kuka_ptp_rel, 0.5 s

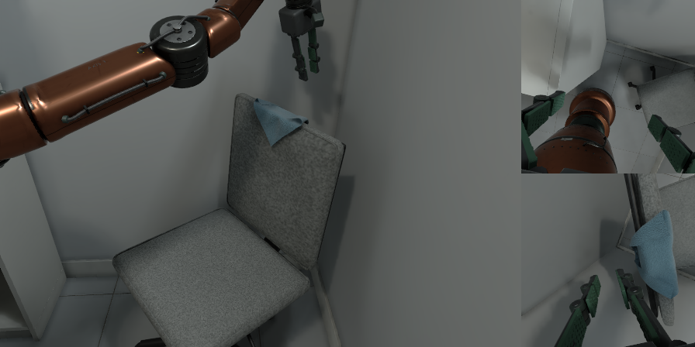R joints 93 86 -52 35 70 -94 -67, 592 -873 1010, 20 -28 -94, -54 77 -34, 32. L joints 137 44 -73 98 129 -97 89, 508 -45 1082, 0 0 -100, 0 -100 0, 138. Torso joints 199. Camera -421 -634 1327, 83 -10 -54, -9 -99 5

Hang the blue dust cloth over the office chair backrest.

R: PTP_REL {A1 2.81, A2 -0.21, A3 -0.04, A4 -0.45, A5 -1.80, A6 -1.98, A7 -0.43}
